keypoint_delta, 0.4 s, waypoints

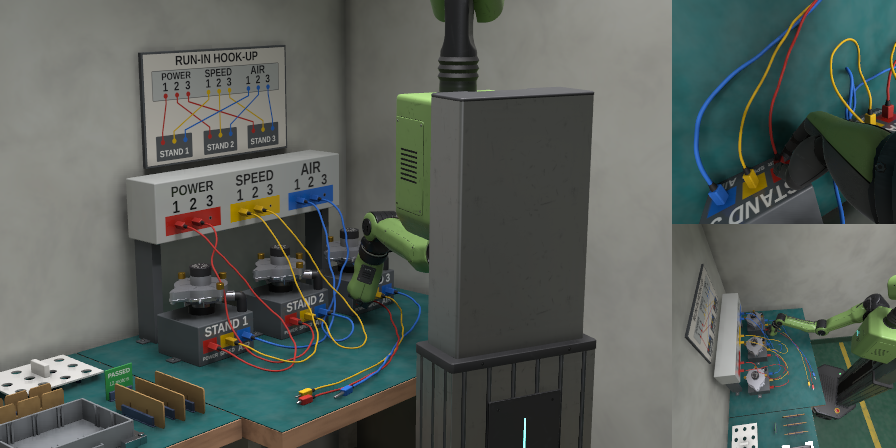R 64 685 2375, -7 53 85, -33 79 -52, 0, tips 18 40 122, 16 60 126, 7 45 62, -10 44 56. Base. Camera 733, 0 21 98, 100 1 0

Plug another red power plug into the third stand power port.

R493495509501492505497500501t502533481i508458474m500500500r500500500 B500500500
